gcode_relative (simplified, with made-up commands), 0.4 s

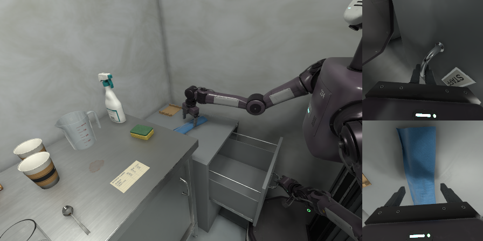R 705 -250 765, 14 -1 -99, -87 47 -12, 93. L 146 -122 526, 45 -69 -57, 69 -15 71, 12. Base. Camera 329 652 1401, 37 -76 -54, -92 -38 -9

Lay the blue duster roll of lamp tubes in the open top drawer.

T1 G91 G1 X2.1 Y0.3 Z-32.4 A-0.8 B4.4 C-0.5 S93.5
T2 G91 G1 X0.0 Y0.0 Z0.0 A0.0 B0.0 C0.0 S0.0
